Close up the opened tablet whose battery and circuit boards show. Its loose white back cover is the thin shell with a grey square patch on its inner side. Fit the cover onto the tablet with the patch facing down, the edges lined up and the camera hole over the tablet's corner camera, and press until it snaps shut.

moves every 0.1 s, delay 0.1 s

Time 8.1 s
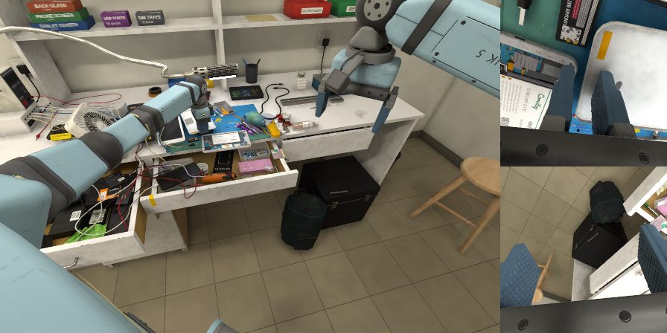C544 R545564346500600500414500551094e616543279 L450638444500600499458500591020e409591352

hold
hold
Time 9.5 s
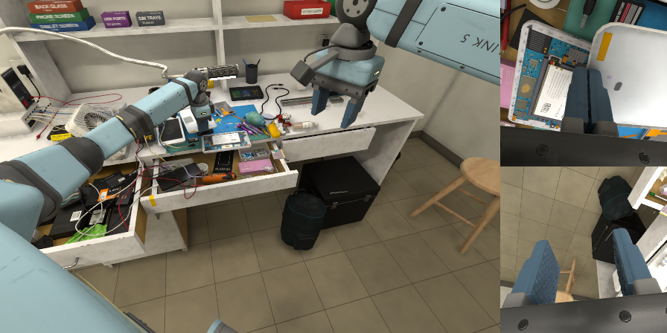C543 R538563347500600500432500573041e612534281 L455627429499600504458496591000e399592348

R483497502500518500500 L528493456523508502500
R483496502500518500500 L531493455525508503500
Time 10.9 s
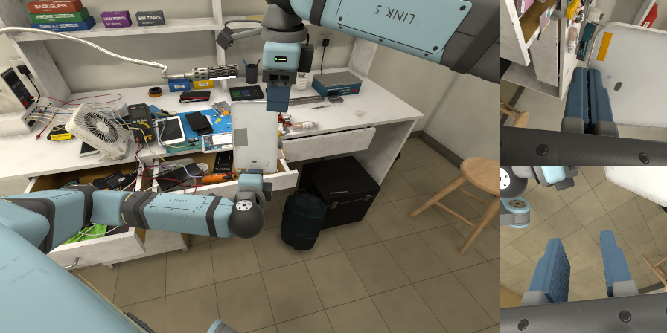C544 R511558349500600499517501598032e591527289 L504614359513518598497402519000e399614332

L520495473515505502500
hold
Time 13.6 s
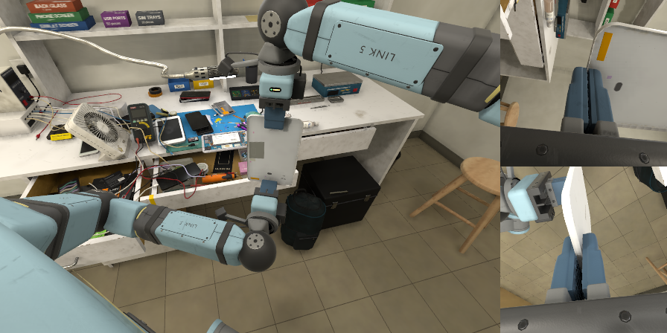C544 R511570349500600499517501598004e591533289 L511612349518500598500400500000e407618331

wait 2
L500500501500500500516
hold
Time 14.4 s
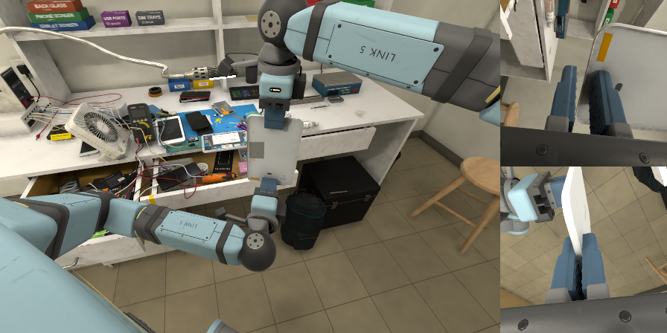C544 R511570349500600499517501598004e591533289 L511612349518500598500400500026e407618331

R500501500500495500500 L490497455499500496500e498523472
R500503500500486500500 L491494467497501488500e496518476
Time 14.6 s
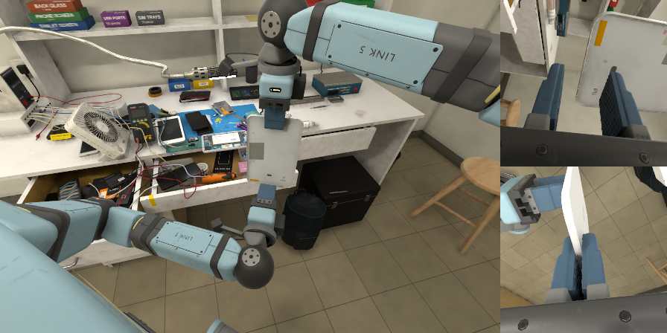C544 R511570349500600499516501599004e591533289 L509612339519501598499400501036e407621328

R500507500500478500500 L494493483494502479500e494510484
R500510500500473500500 L496494493492502473500e493505489
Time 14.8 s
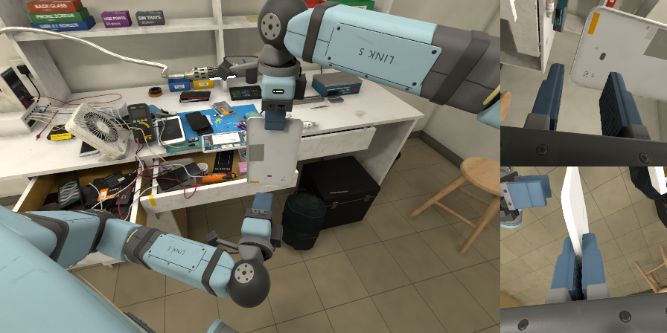C544 R511571350500600499503501600004e591533290 L508610333520501598487401504036e406626322

R500510500500470500500 L497495496492502471500
R500510499501468500500 L498495497492503470500
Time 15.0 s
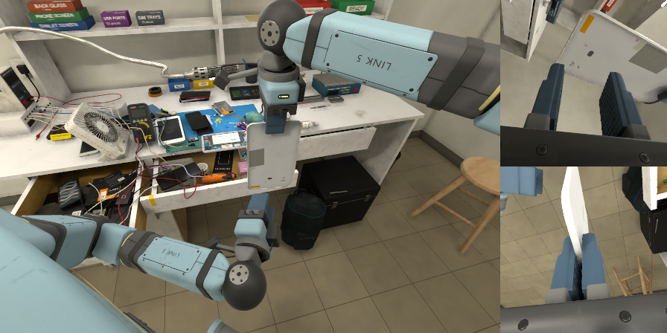C544 R511573349500600499481501598004e591535290 L507609332522503598466407510036e405627319

R500510499501468500500 L498494498491503470500
R500509500500469500500 L497493498491503470500e491501492
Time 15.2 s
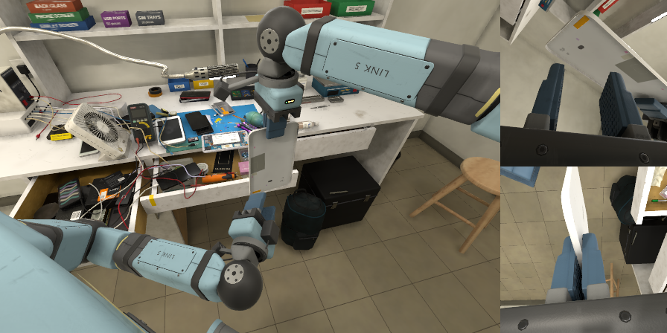C544 R511576349501600500457501590004e591536290 L506608331525503597445418517036e403628317

R500509500500469500500 L497492498492503470500e491500494
R500510500500468501500 L498492499492503470500e491501492
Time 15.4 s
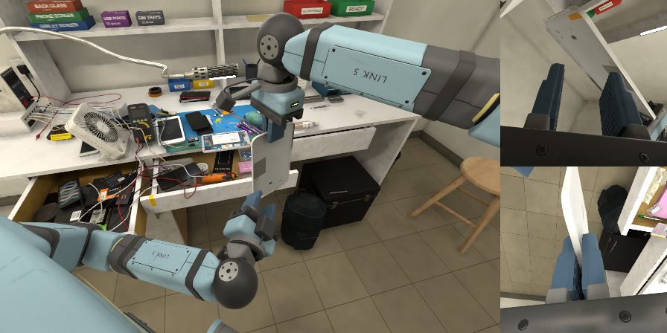C544 R511577349501600500437501578004e591537290 L506606331528504596429434523036e400628315

R500510499500468501500 L498492499491502471500e492502491
R501510499500469500500 L497492499491502471500e492501491
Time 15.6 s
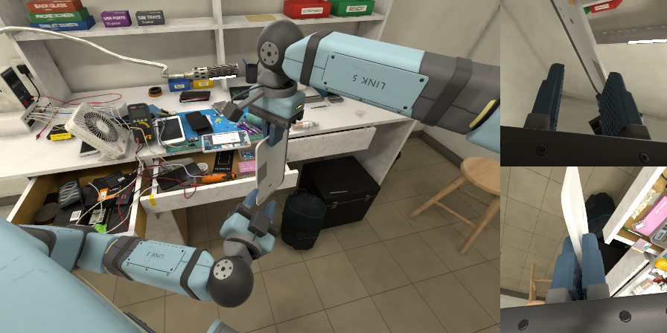C544 R511580349500600500420500560004e592539290 L505604331530503595416454528036e399629313

R500508500500476500500 L498492501492503471500e491501492
R500503500500489500500 L499493502492503473500e492501493
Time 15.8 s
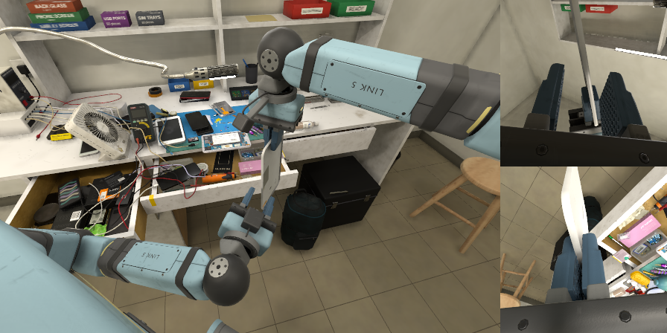C544 R511582349500600500408500540004e592540290 L505603330533502594409476532036e397629311

R500500500500497500500 L502495509494502480500e496499499
L507497519498501491500e501496507
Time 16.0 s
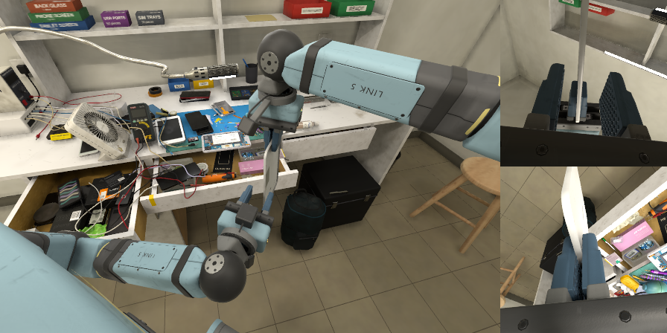C544 R511582349500600500406500535004e592541290 L505601331535501594406496535036e395629309

L507499521500500498500e504496510
L504500513
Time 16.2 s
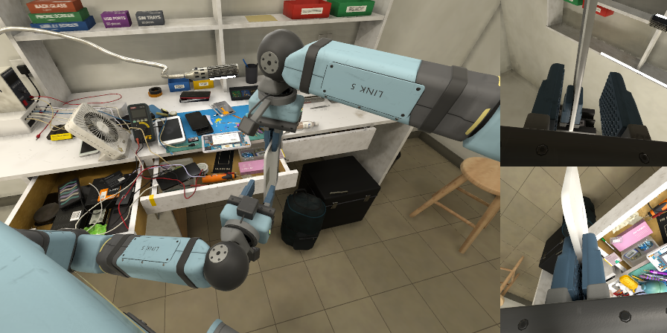C544 R511582349500600500406500535004e592541290 L506601336535500594406500535036e395629311

L502501504500500500464
hold
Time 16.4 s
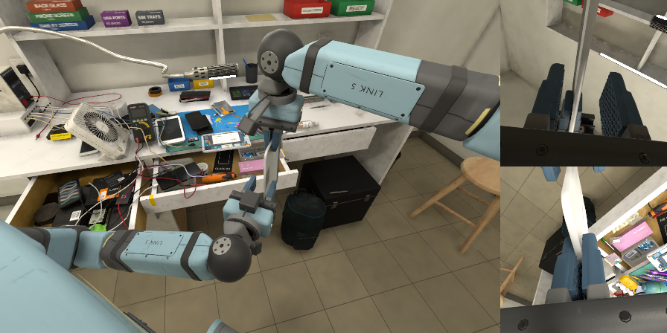C544 R511582349500600500406500535004e592541290 L507601338535500594406500535036e396628312

R500500500 L500500500
hold
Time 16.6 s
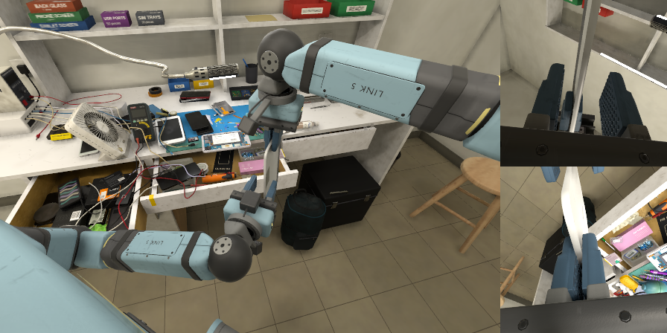C544 R511582349500600500406500535004e592541290 L507601338535500594406500535026e396628312

hold
hold
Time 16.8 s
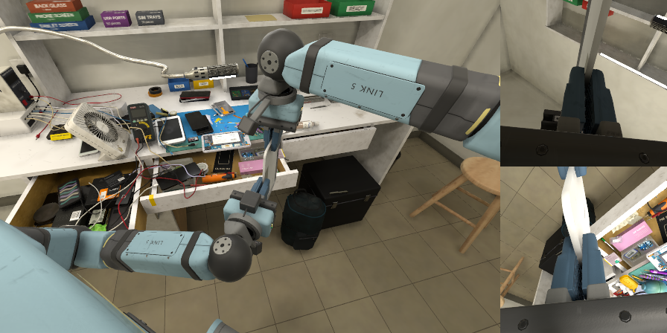C544 R511582349499600500406499535004e592541290 L507601338535500594406500535004e396628312

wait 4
L500499499
hold
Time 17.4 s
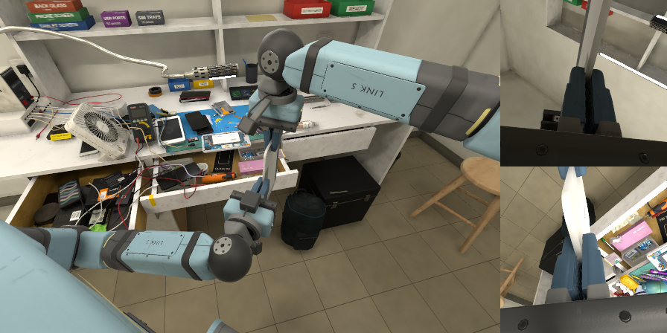C544 R511582349499600500406499535004e592541290 L507601338535500594406500535004e396628312

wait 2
R500501500500500499528
hold
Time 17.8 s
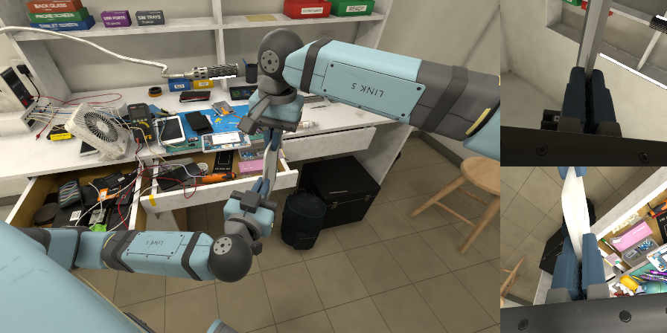C544 R511582349499600500406500535004e592541290 L507600338535500594406501535004e396628312

hold
hold
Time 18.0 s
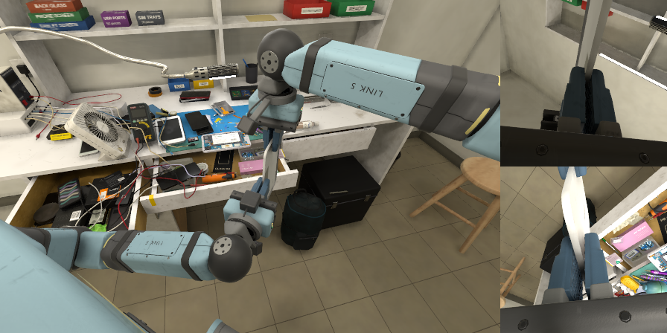C544 R511582349500600499407500535018e592541290 L507600338535500594406501535004e396628312

hold
hold
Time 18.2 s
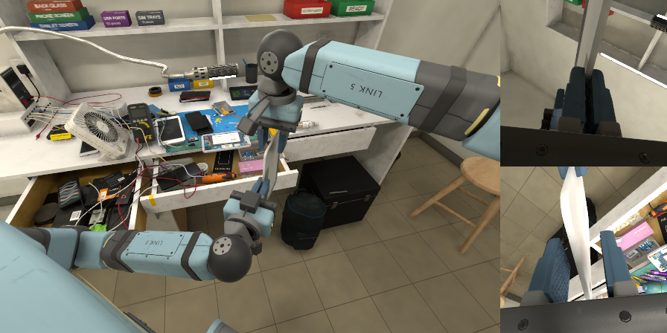C544 R511582349500600500406500535032e592541290 L507600338535500594406500535004e396628312

R502488499 L499502502500500502500
R505468497 L498506507500499504500
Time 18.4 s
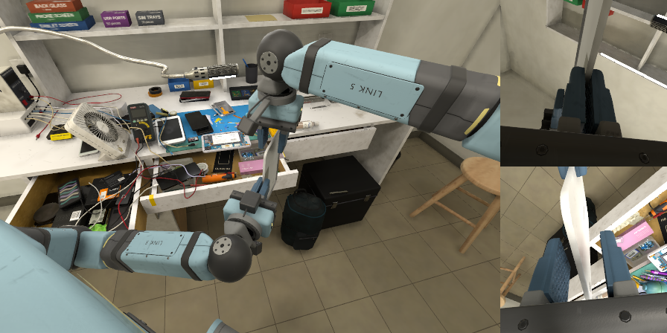C544 R511582349500600500406500535032e592541290 L507600338535500594406500535004e396628312

R513462492 L493510519500497511500
R523472486 L487513537500495522500e488480519
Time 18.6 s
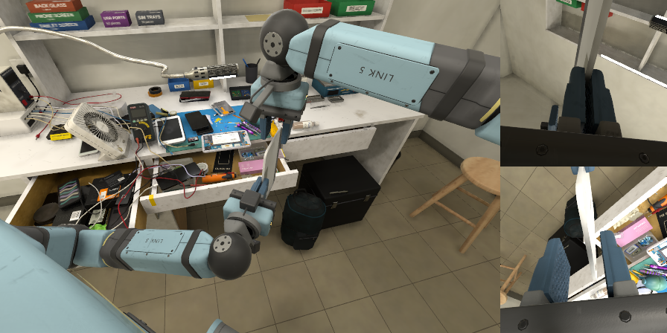C544 R513573348500600500406500535032e593537289 L506602340534502594406495534004e396627313

R532482481 L483514549500494529500e486473526
R536486479 L481514552500494530500e488473525
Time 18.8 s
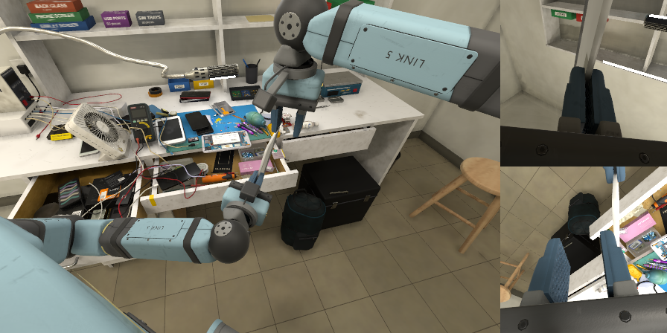C544 R519568344500600500406500535032e598534287 L503605350529508595407477530004e393624317

R529490483 L480513552500493530500e491476523
R513495492 L480512552500493530500e494477521
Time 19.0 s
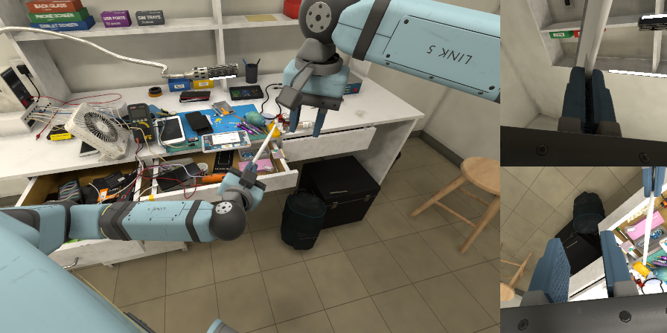C544 R527565340500600500406500535032e606533283 L498608362522514597414456526004e390617322

R502499498 L480513552500493531500e497479519
R500501500500500500500 L480513552500493531500e499481518
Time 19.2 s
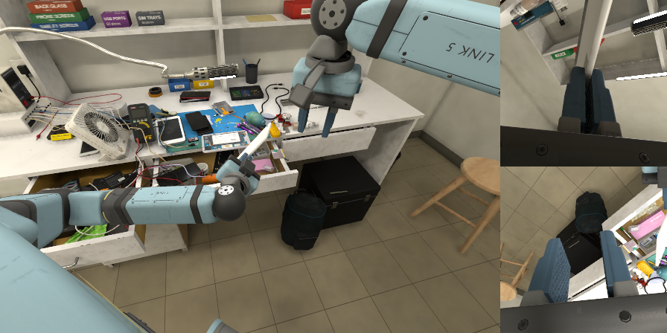C544 R528565339500600500406500535032e609533282 L494611373513518598425437522004e388612327

L481512551501494530500e501483516
L481512551500494530500e503485515
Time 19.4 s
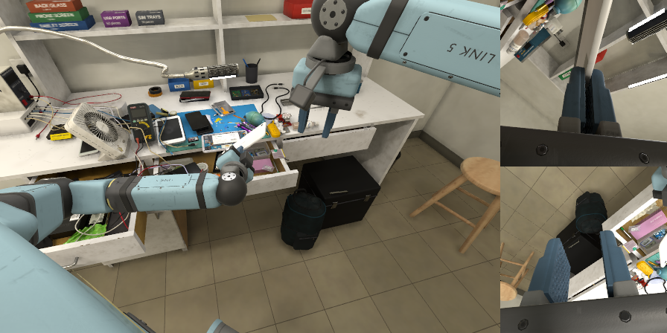C544 R529565339500600500406500535032e610532281 L489614385503520598441421518004e388608331

L480512551500493530500e506486515
L481512550500493530500
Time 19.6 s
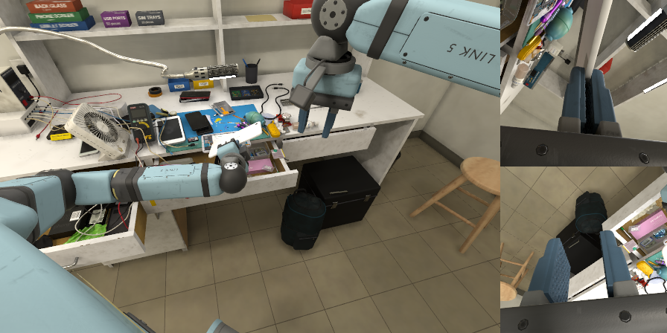C544 R528565339500600500406500535032e610533281 L485617396494520598460410516004e389604334

L484514545500494527500
L487518538500496521500
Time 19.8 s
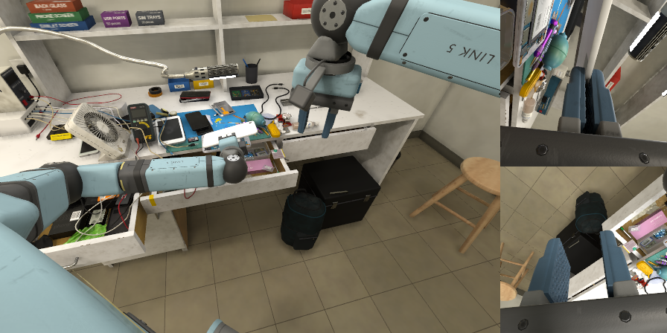C544 R528565339500600500406500535032e610533281 L480619407484517597481403514004e390602338

L491523528500498513500
L495527519
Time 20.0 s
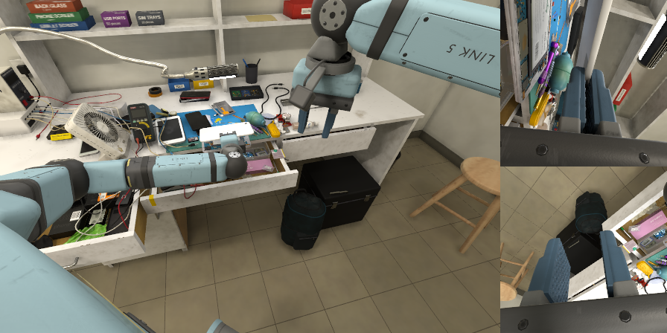C544 R528565339500600500406500535032e609533281 L477624415479515597495401514004e393601339

L498523510500500501500
L500512503
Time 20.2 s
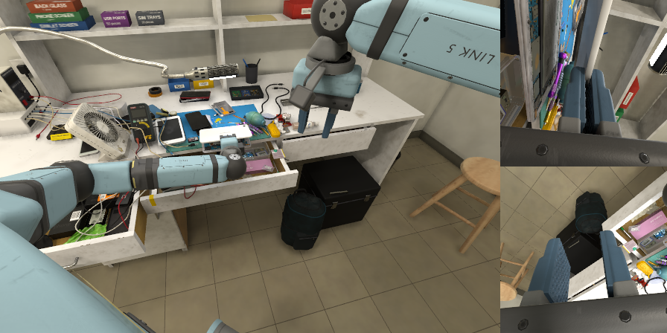C544 R529565339500600500406500535032e610533281 L476630419478514597497401514004e395602340

hold
hold
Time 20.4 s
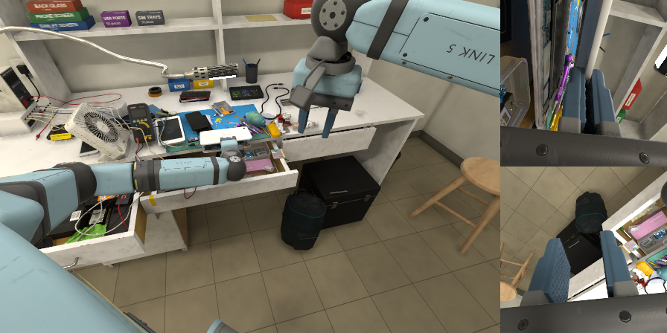C544 R528565339500600500406500535032e610533281 L477631419478514597497401514004e395603339

L500500499
hold
L500501500
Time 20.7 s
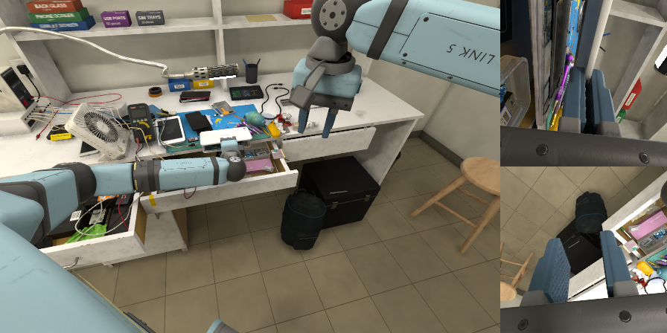C544 R528565339500600500406500535032e610533281 L477631419479515597497401514004e395603339

L500505502
L500510504
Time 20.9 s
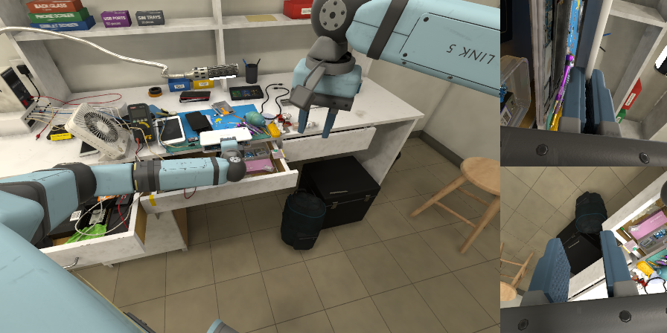C544 R529565339500600500406500535032e610533281 L477632419479514597497401514004e395603339

L500510505
L500507506e503499502
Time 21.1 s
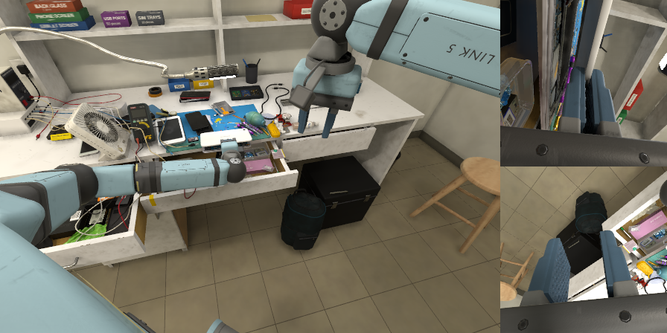C544 R528565339500600500406500535032e610533281 L476634420478514597497401514004e396604339

L500504506
L500502505
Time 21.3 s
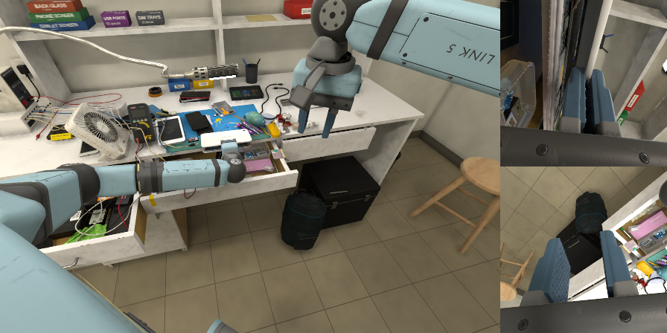C544 R529565339500600500406500535032e610533281 L476635422479514597497401514004e397604339

hold
L499502500
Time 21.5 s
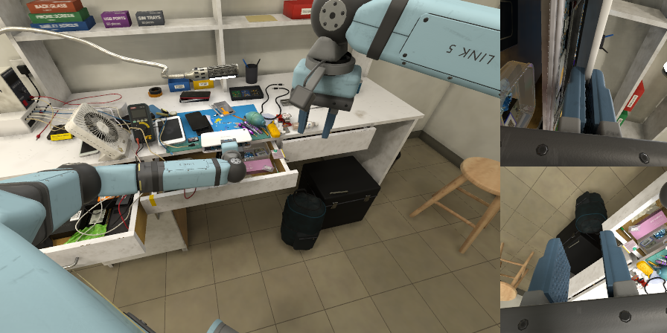C544 R528565339500600500406500535032e610533281 L476636423479514597497401514004e397604340

L499502499
L499502498
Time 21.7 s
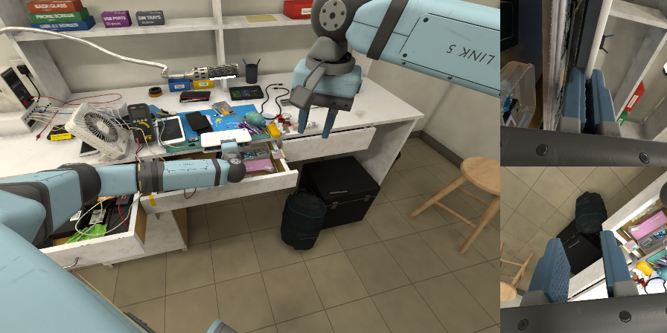C544 R528565339500600500406500535032e610533281 L476636423479514597497401514004e397604340

hold
L500500500
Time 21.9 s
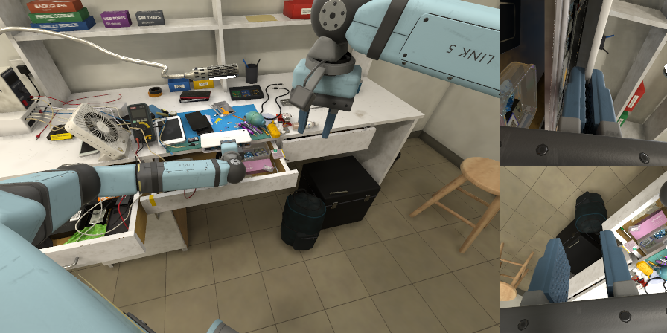C544 R528565339500600500406500535032e610533281 L476636422479514597497401514004e397604339

hold
hold
L500500500501500500515
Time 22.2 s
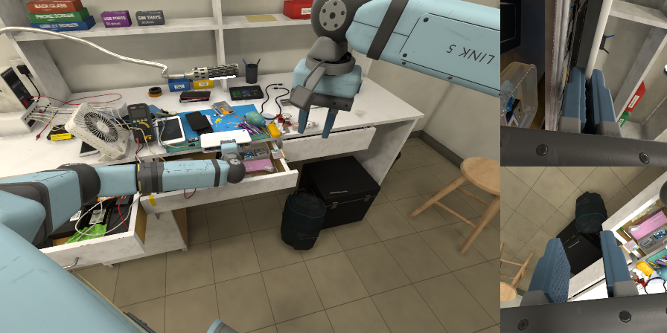C544 R529565339500600500406500535032e610533281 L476636422479515597497401514004e397604339

L500500500501500500509
hold
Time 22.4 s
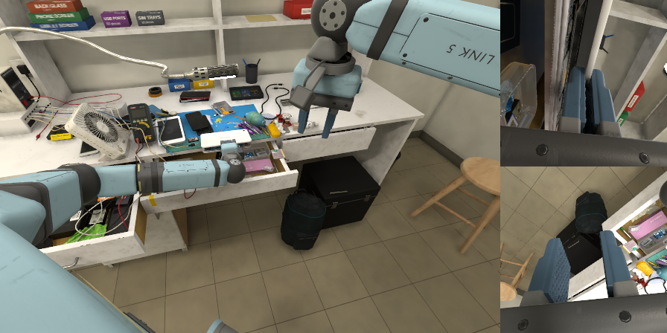C544 R529565339500600500406500535032e610533281 L476636422479514597497401513004e397604339

hold
hold
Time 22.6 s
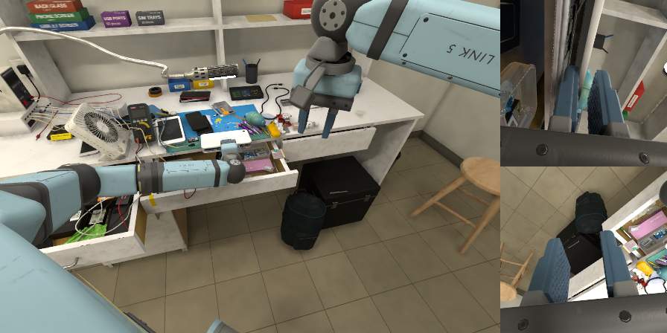C544 R529565339500600500406500535032e610533281 L476636422479514597497401513013e397604339

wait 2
L501500497
L501500495
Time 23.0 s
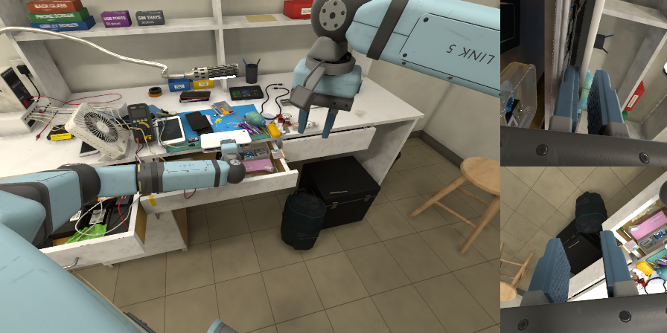C544 R529565339500600500406500535032e610533281 L476636422478514597497401513013e397604339

L501500494
L501500494
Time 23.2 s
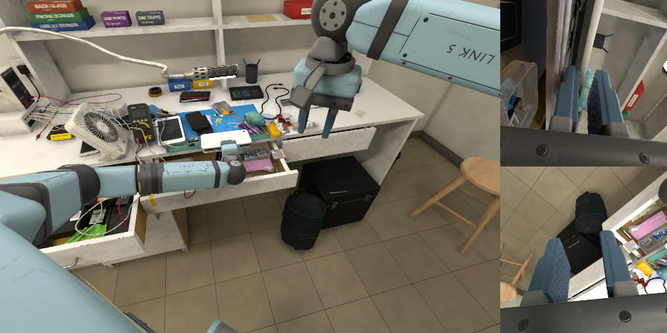C544 R529565339500600500406500535032e610533281 L476636421479514597497401513013e397605339

L502500494
L502498494499500500487
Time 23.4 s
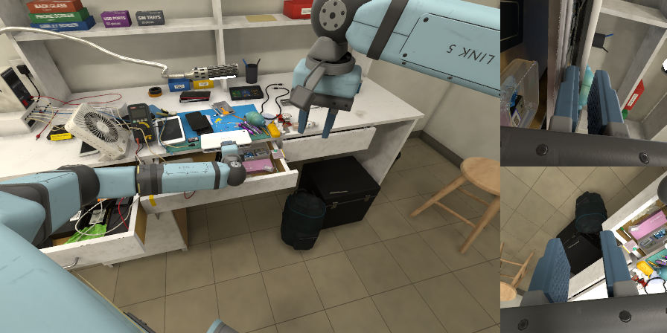C544 R529565339500600500406500535032e610533281 L477636419479514597497401513013e397605339

L501490497496501499500
L499484501492500498500
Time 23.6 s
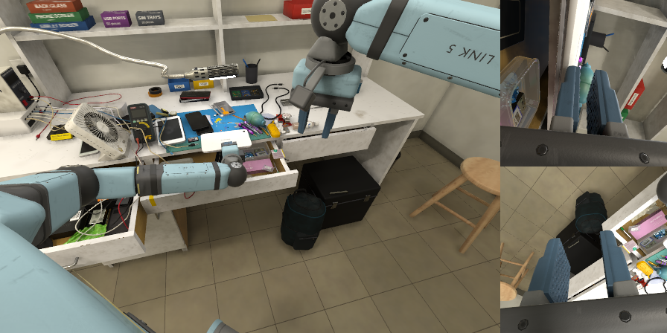C544 R528565339500600500406500535032e610533281 L477636418479515597497401515000e396605339

L498489507482499496500
L497499512472500495500
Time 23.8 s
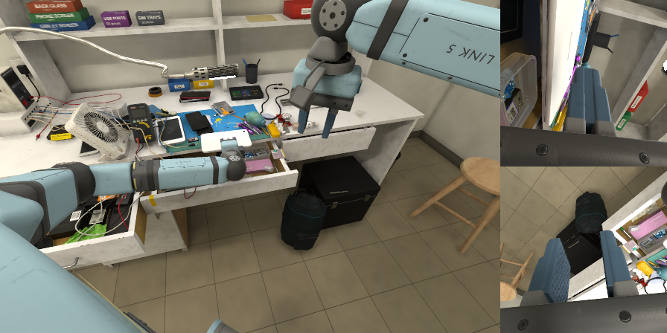C544 R529565339500600500406500535032e610533281 L477632419479524595494403523000e395603339

L497503515467500494500e499485510
L497504515466500493500e503485512
